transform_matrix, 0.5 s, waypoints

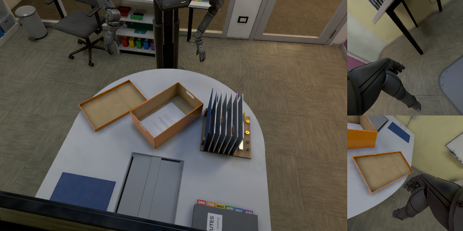R 319 -478 1020, -13 16 -98, 63 -75 -20, 60, tips 13 3 105, 18 75 105, 3 75 105, -10 76 102, -23 78 91. L 107 245 593, 0 0 -100, -100 0 0, 81, tips 13 10 103, 18 -89 104, 3 -90 105, -11 -90 102, -24 -88 86. Base. Camera 1518 -495 1914, -54 19 -82, 32 95 1
right matrix: 0.762 0.634 -0.129 0.319 0.647 -0.746 0.155 -0.478 0.002 -0.202 -0.979 1.020; gripper: 0.060; thumb: 0.013 0.003 0.105; index: 0.018 0.075 0.105; middle: 0.003 0.075 0.105; ring: -0.010 0.076 0.102; little: -0.023 0.078 0.091
left matrix: -0.004 -1.000 0.000 0.107 -1.000 0.004 -0.003 0.245 0.003 0.000 -1.000 0.593; gripper: 0.081; thumb: 0.013 0.010 0.103; index: 0.018 -0.089 0.104; middle: 0.003 -0.090 0.105; ring: -0.011 -0.090 0.102; little: -0.024 -0.088 0.086
base: 0.000 0.000 0.000

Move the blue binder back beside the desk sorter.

right matrix: 0.762 0.634 -0.129 0.318 0.647 -0.746 0.157 -0.478 0.003 -0.203 -0.979 1.020; gripper: 0.059; middle: 0.003 0.076 0.105; little: -0.023 0.077 0.091
left matrix: -0.013 -1.000 -0.002 0.106 -1.000 0.013 -0.001 0.245 0.001 0.002 -1.000 0.593
base: -0.031 -0.094 0.120
